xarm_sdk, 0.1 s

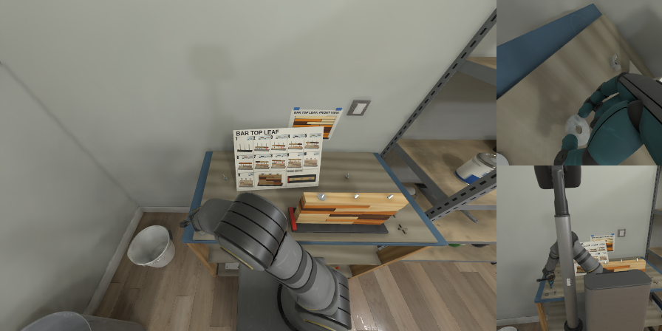R 355 315 37, 0 0 -100, 100 -1 0, 14, tips 14 20 91, 14 57 91, 5 37 57. Base. Head 0 47. Camera 19 160 713, 68 0 -73, 0 -100 0
arm.set_servo_cartesian([354.9, 315.4, 37.5, -179.9, -0.1, 89.3])
arm.set_gripper_position(149)
arm.move_thumb(14.3, 20.1, 90.7)
arm.move_index(14.2, 56.8, 91.5)
arm.move_middle(5.1, 36.7, 57.1)
base.move(0.0, 0.0, 0.0)
head.move(0.0, 46.9)

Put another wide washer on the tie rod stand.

arm.set_servo_cartesian([355.4, 315.4, 48.9, -179.8, 0.0, 89.3])
arm.set_gripper_position(118)
arm.move_thumb(13.9, 20.9, 89.8)
arm.move_index(14.4, 53.2, 90.1)
arm.move_middle(5.1, 36.7, 57.0)
base.move(0.1, 0.2, 0.0)
